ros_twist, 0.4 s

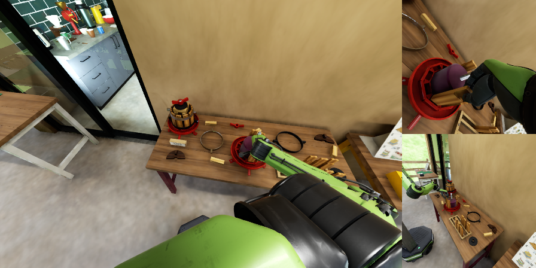R 347 -459 214, -12 -36 -92, 87 -49 8, 6, tips 15 35 124, 24 56 125, 7 55 126, -10 42 56. Base. Head -23 53. Camera 119 -30 844, 56 -24 -80, -39 -92 0

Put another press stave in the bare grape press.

twist: {linear: {x: 0.001, y: -0.001, z: -0.028}, angular: {x: 0.00, y: 0.00, z: 0.00}}
gripper: {position: 0.000}
thumb: {thumb_x: 0.000, thumb_y: 0.000, thumb_z: 0.000}
index: {index_x: 0.000, index_y: 0.000, index_z: 0.000}
middle: {middle_x: 0.000, middle_y: 0.000, middle_z: 0.000}
ring: {ring_x: 0.000, ring_y: 0.000, ring_z: 0.000}
cmd_vel: {linear: {x: 0.000, y: 0.000}, angular: {z: 0.000}}
head: {pan: 0.00, tilt: 0.00}
